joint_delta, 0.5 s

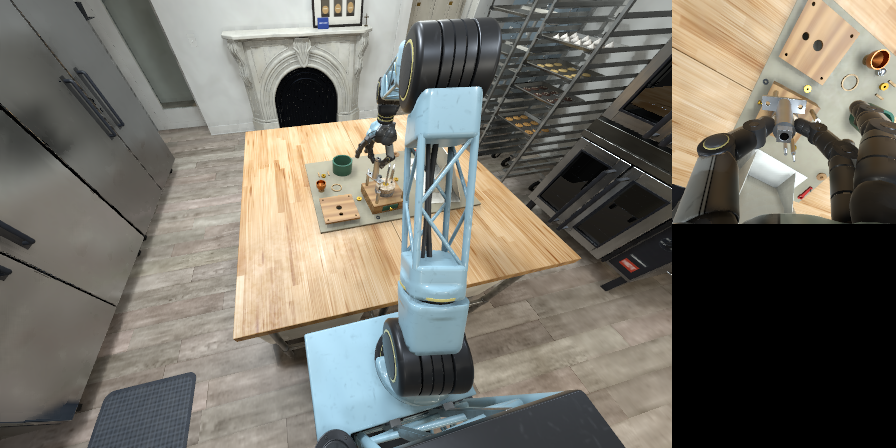R joints 10 34 -5 85 3 61 -44, 777 -172 1221, 0 0 -100, 88 47 1, 23, tips 0 -24 176, 30 94 176, 0 22 178, -30 96 176. Torso joints 648. Base. Camera 15 186 1794, 62 -14 -77, -22 -98 0

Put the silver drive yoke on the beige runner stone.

R600546599355437601060485t500513496i500500500m500479492r500500500 B500500500
